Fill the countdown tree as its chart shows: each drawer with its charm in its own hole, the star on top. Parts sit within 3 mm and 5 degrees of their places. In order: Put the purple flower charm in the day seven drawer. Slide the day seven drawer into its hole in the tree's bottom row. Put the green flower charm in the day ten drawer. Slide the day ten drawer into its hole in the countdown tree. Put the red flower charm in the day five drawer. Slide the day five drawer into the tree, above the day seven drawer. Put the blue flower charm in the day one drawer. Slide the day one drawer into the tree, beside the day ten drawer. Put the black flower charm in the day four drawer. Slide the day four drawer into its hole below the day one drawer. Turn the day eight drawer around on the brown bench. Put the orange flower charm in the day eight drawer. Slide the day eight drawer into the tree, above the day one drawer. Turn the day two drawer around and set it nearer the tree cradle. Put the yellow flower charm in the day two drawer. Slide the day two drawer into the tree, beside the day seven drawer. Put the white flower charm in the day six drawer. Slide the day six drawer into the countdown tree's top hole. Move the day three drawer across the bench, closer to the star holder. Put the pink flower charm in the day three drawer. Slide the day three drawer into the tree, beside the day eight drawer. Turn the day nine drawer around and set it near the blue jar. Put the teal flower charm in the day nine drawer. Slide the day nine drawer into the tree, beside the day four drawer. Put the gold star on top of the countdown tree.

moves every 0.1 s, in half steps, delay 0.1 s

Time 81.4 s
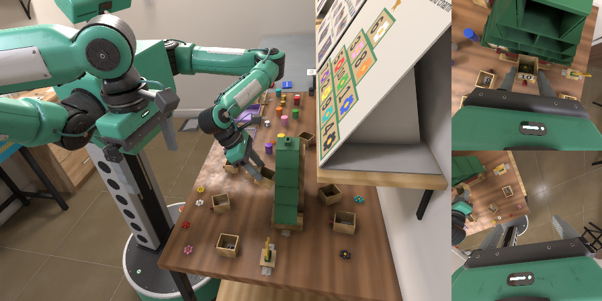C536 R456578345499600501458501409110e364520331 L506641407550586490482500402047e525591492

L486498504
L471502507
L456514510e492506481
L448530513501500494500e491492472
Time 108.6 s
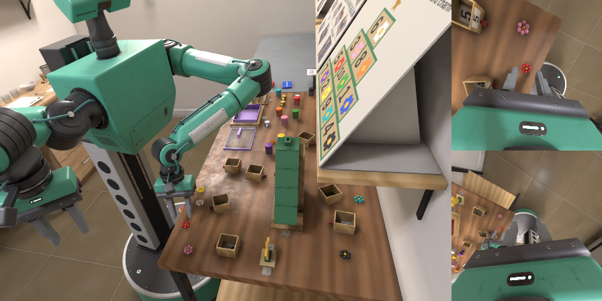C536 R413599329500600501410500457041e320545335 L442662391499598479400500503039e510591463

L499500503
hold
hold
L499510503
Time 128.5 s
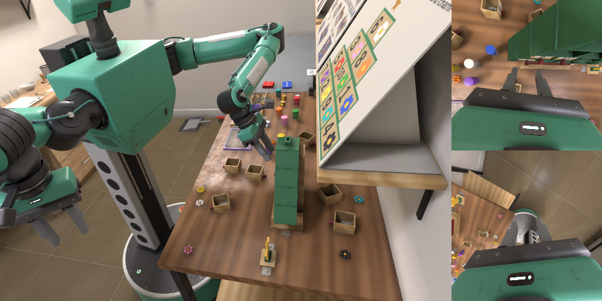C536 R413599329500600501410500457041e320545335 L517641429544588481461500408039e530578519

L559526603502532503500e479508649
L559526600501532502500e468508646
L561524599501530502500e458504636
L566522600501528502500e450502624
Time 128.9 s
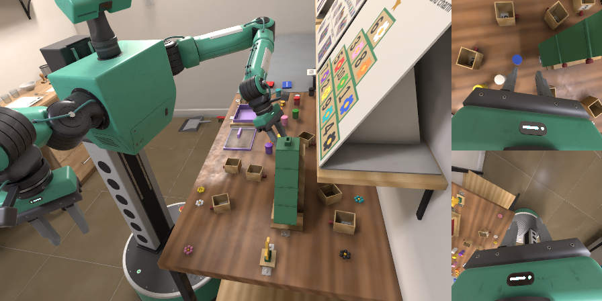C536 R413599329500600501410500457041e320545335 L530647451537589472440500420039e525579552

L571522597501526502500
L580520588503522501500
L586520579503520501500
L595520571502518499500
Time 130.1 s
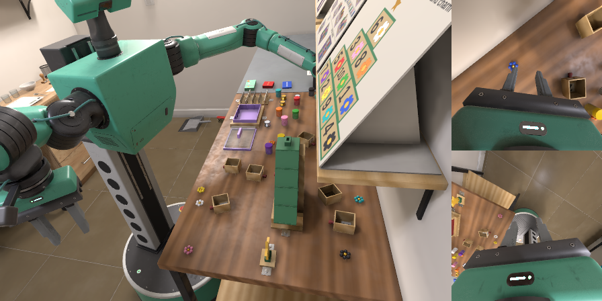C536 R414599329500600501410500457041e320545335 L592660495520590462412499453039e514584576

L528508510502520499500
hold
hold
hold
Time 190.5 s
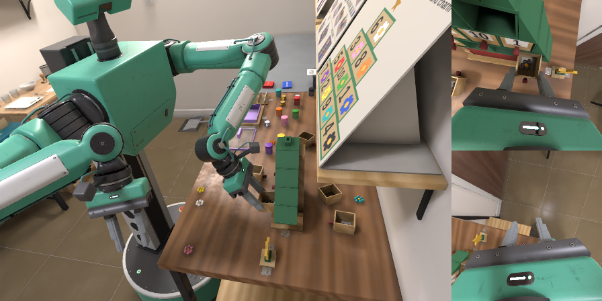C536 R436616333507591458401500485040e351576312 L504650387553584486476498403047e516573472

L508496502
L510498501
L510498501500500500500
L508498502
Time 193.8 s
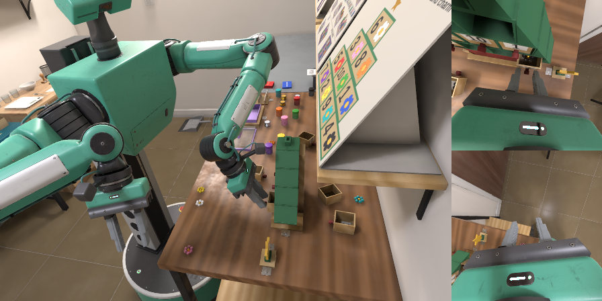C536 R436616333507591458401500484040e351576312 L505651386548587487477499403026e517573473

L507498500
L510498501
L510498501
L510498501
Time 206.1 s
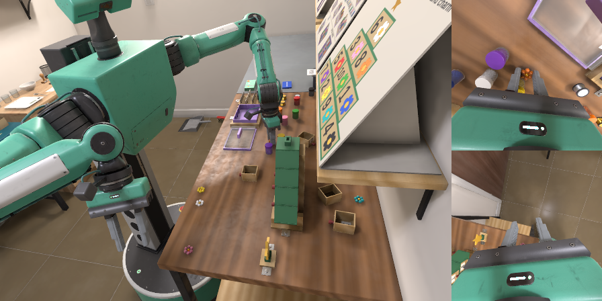C536 R436616333507591458401500485040e351576312 L522671486500600500482500598027e517578572

L467446472500472500500
L448446455500458500500e518474459
L437452438500448500500e528474441
L434462426498440501500e532482419
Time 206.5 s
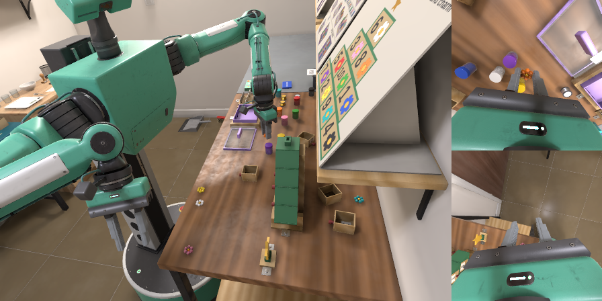C536 R436616333507591458401500485040e351576312 L516659481500600500462500592027e518573568

L443480418498436501500e536490402
L456496412498436501500e533500391
L464514406498438501500e529512385
L469524403498442501500e524520384
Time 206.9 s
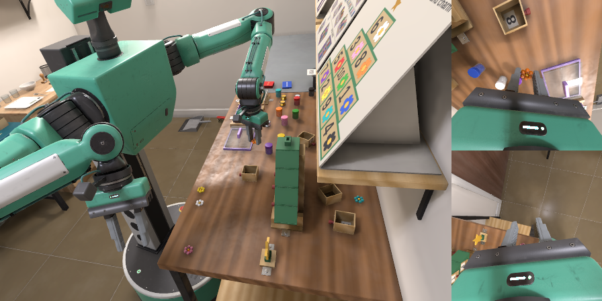C536 R436616333507591458401500485040e351576312 L504654463500600500424500565027e526570548

L472526411498450501500e515526392
L477526426499458498500e508524411
L482520452499470498500e503518440
L490510473497482499500
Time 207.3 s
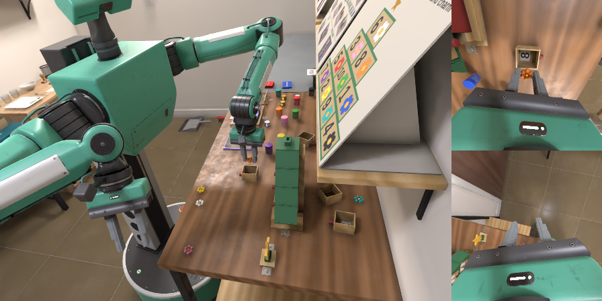C536 R436616332507591458401500485040e351576312 L498659445500600500406500535027e530575525

L496506491498492501500
hold
L499498503
hold
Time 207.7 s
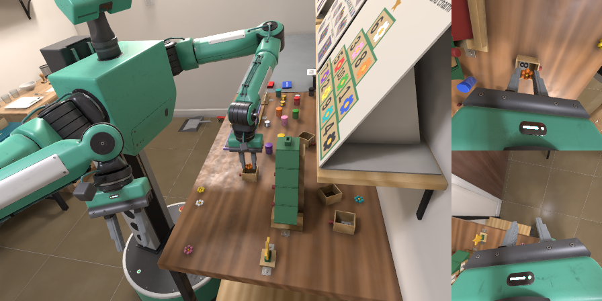C536 R436616333507591458401500484040e351576312 L497662439500600500403500524027e530577520

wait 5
L501498504
hold
hold
hold
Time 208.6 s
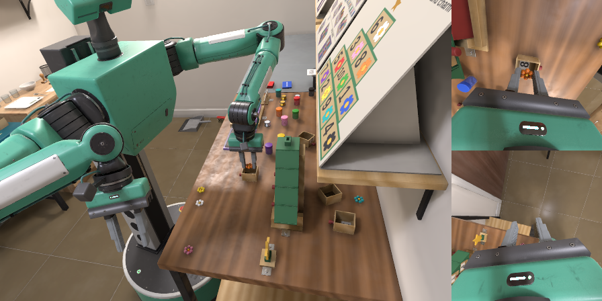C536 R436616333507591458401500485040e351576312 L497661439500600500403500524027e530576521

L499502503
L499504503
L498508501
L498510501
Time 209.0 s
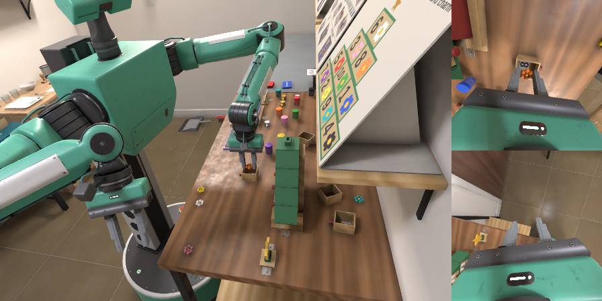C536 R436616333507591458401500484040e351576312 L497662439500600500403500524027e530577521

L499510503
L499508503
L499508503
L499510503
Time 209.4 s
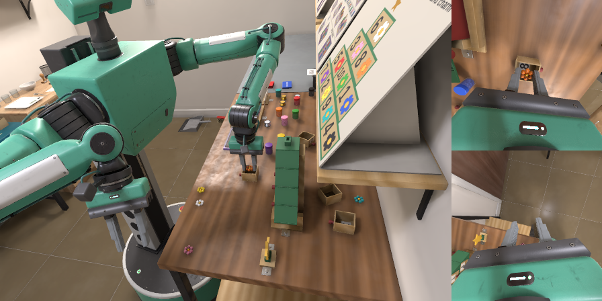C536 R436616333507591458401500485040e351576312 L497665439500600500403500524027e530578520

L499510503
L498510501
L498508501
L499508503
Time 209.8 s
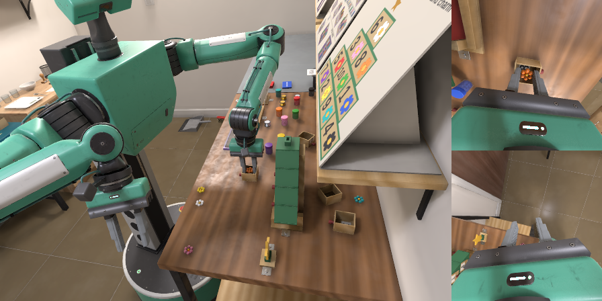C536 R436616333507591458401500484040e351576312 L497667439500600500403500524027e530580520

L499510503
L499510503
L499508503
L498508501
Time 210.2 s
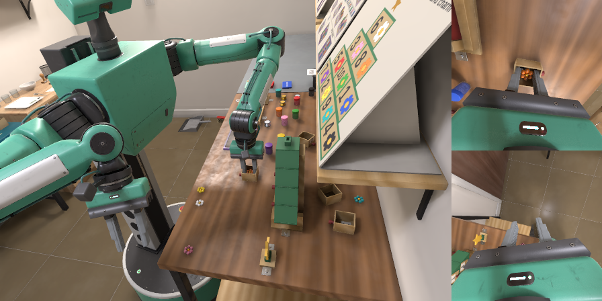C536 R436616333507591458401500485040e351576312 L497669439500600500403500524027e530581520

L498506501499500498510
L499502503499500498506
L499500503500500500500
hold
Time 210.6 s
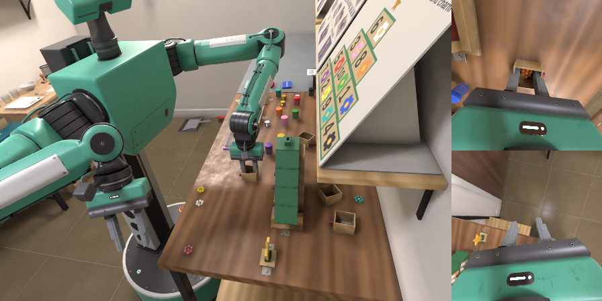C536 R436616333507591458401500484040e351576312 L497671439500600500403501524030e530582520

hold
hold
hold
hold
L499500503500500500494
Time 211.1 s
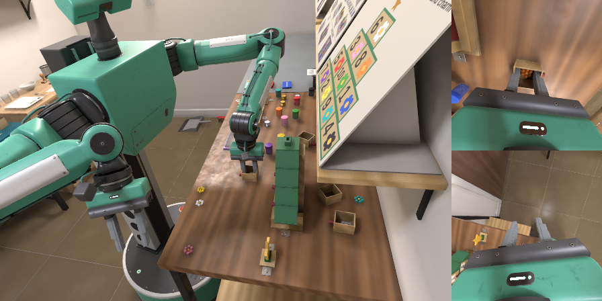C536 R436616333507591458401500485040e351576312 L497671439500600500403500523029e530582520

hold
hold
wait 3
L499482503
L499464503e499476503
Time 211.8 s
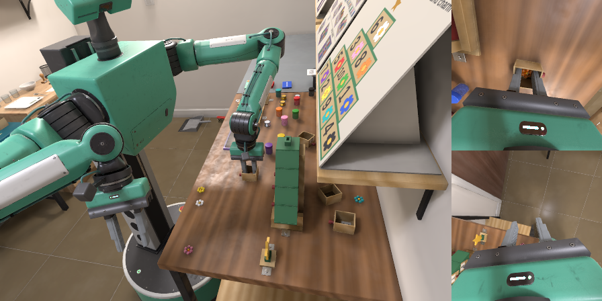C536 R436616333507591458401500485040e351576312 L497670439500600500403500523023e530582520

L498456501497496499500e499472506
L497460499496488501540e499478510
L493472500489470502540
L491486501484452501540
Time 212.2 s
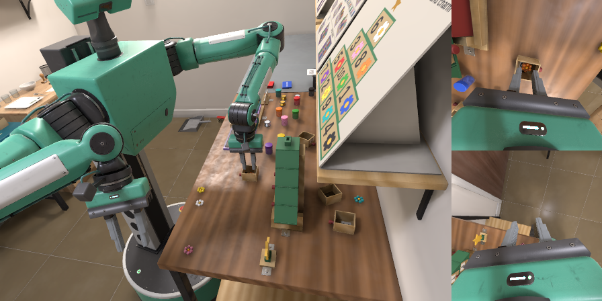C536 R436616333507591458401500484040e351576312 L497662439500600498401501517033e530577521

L490492499480440499522
L488494501477436498500
L488494501478436496500e499516517
L491494501478436493500e499516506
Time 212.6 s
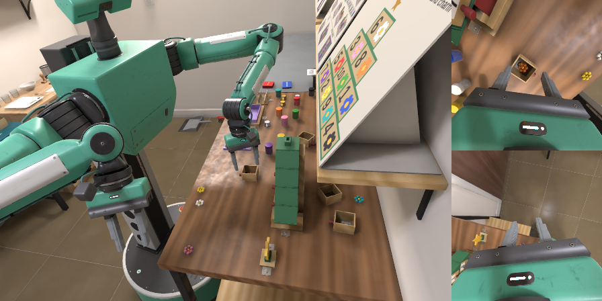C536 R436616333507591458401500484040e351576312 L495660439506598484404501471066e530580528

L491494501480436492500
L492494503481436489500
L493492504483434485500
L494494506486436483500e501526454
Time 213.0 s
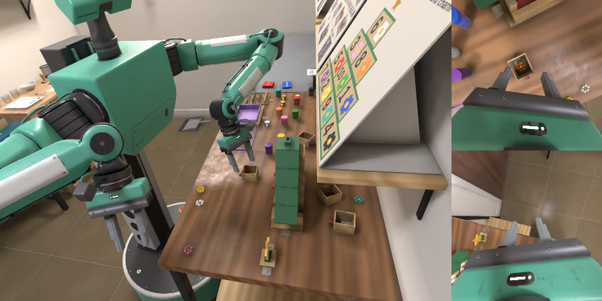C536 R436616333507591458401500485040e350576312 L493659439521595477425501434066e530585528

L496494508489438483500e497526445
L496494508489442483500e495526441
L497498507493456486500
L499500506496470491500
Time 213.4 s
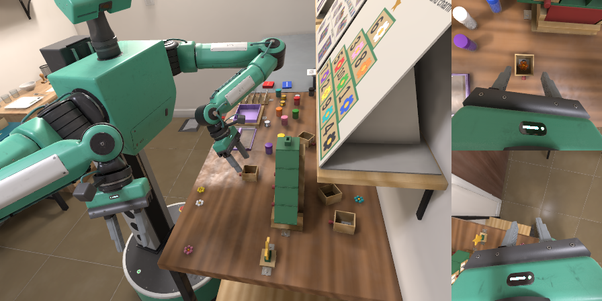C536 R436616333507591459401500485040e351576312 L492658440545588485467500406066e529591516

L499498506
hold
L499498503500500500500
hold
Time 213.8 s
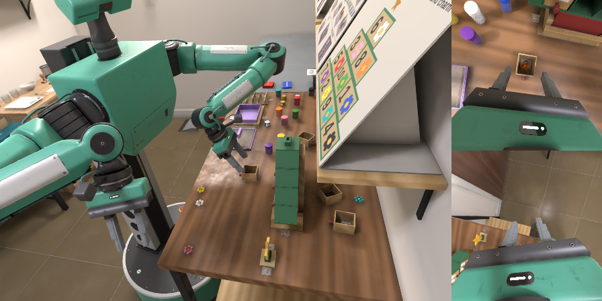C536 R436616333507591458401500485040e351576312 L492658440548587488476500403066e529593512

hold
hold
hold
L499510503
L501524504
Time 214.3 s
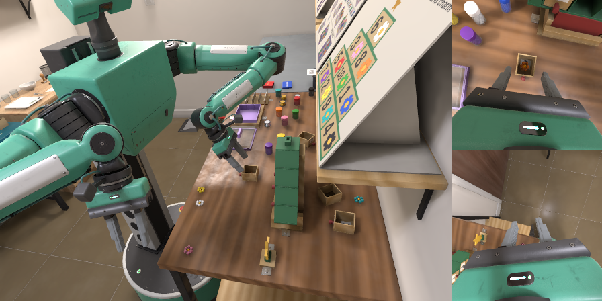C536 R436616333507591458401500485040e351576312 L492658440548587488476500403066e529593512

L502536506499498498500
L502542506
L499536503e498514497
L498522501e497510495
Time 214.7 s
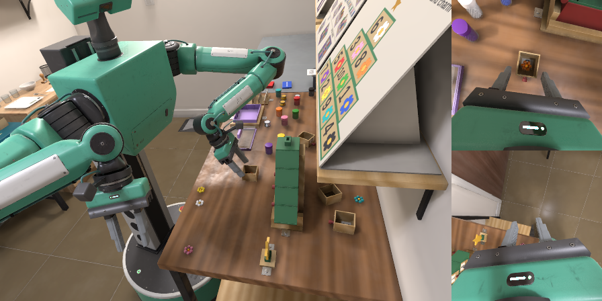C536 R436616333507591458401500485040e351576312 L493666441549586489477500403066e528598513

L498508501e500504500
L499502503500500500460e501500502
L499498503500500500460e501498502
L499498503500500500460
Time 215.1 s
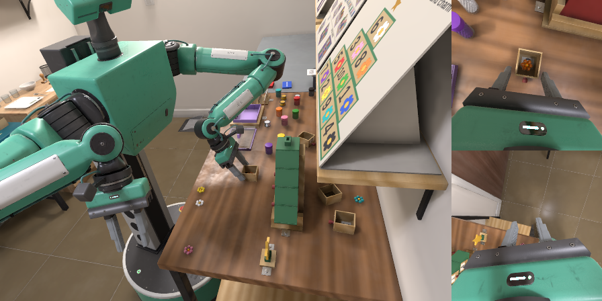C536 R436616333507591458401500485040e351576312 L493669441549586489477500403058e528599512

L499498503500500500490
L499496503500500500490
L499482503500500500490
L501466497
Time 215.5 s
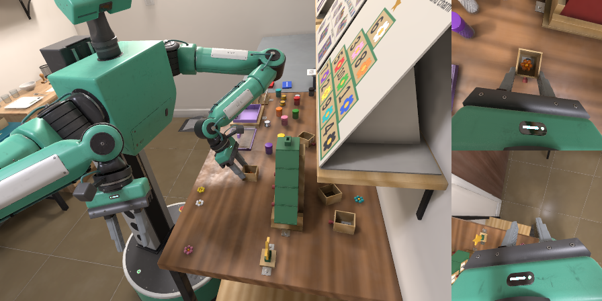C536 R436616333507591458401500484040e351576312 L493669441549586489477500403047e528599512

L504448471499500498500
L509436441499500496500
L512426420498500494500e495456438
L515422413497500492500e492446433
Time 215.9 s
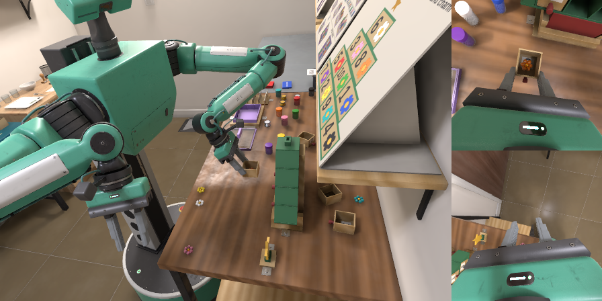C536 R436616333507591458401500485040e351576312 L494658434550586489477501403047e528594507

L516418412497500492500
L519418413497502492500
L522420418497502492500
L522428425498500494500
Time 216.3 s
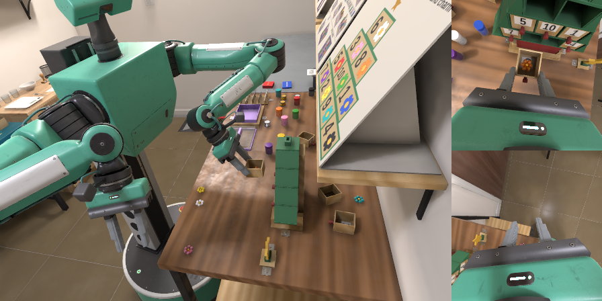C536 R436616332507591459401500485040e351577312 L498641414554583487477501403047e526583493

L520446443497500495500e487464466
Re500496500 L516466466e492476481
L509484489
hold
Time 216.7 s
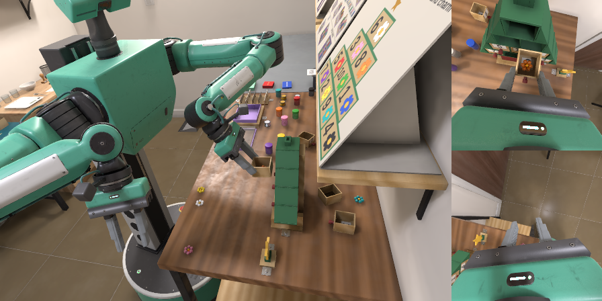C536 R436616332507591458401500484040e351575312 L502630402557581487477500403047e523575486

hold
hold
hold
L498498501
hold
